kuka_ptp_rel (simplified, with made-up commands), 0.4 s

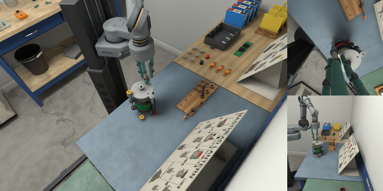R joints 15 55 0 130 -15 57 -157, 294 -266 1020, 1 -1 -100, 95 -33 1, 35. Torso joints 776. Base. Camera 512 -845 1667, -25 57 -78, 96 25 -12

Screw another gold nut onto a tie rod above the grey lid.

PTP_REL {A1 -3.69, A2 4.64, A3 1.45, A4 -1.71, A5 -0.49, A6 0.24, A7 32.02}
GRIP(19.5)
